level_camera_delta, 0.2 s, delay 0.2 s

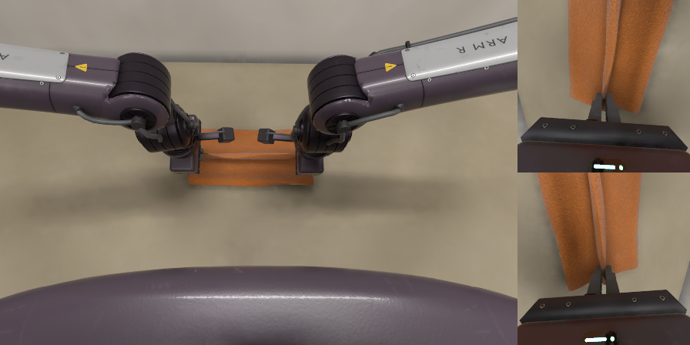R 99 489 325, 0 92 39, 0 -39 92, 6. L -143 489 328, 1 92 39, 0 39 -92, 7. Base. Head 0 60. Camera 730, 0 87 49, 100 0 0

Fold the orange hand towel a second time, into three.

R501507493502500499498 L500506493502500501499 B500500500 E499500
